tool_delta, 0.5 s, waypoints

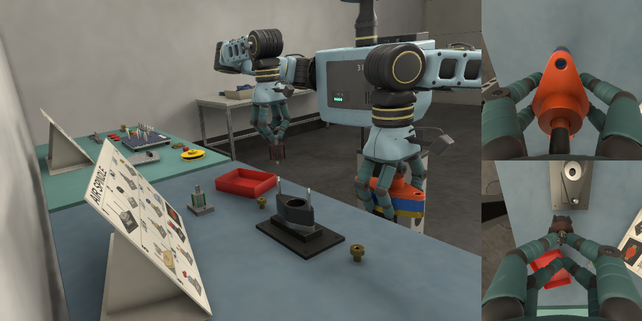R 57 209 863, -1 100 -1, -85 -2 -53, 5, tips 19 -10 131, 19 11 131, -19 6 130, -19 -4 130. L 226 266 534, 0 100 0, -85 0 -53, 42, tips 19 28 130, 19 -30 131, -19 -30 131, -19 28 131. Base. Camera 1297, -3 30 95, 99 11 0

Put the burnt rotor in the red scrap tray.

R331444513499499500495t500516492i500474486m500477487r500522486 L500499498500500500485t499476492i501539482m501540481r501463483 B500500500
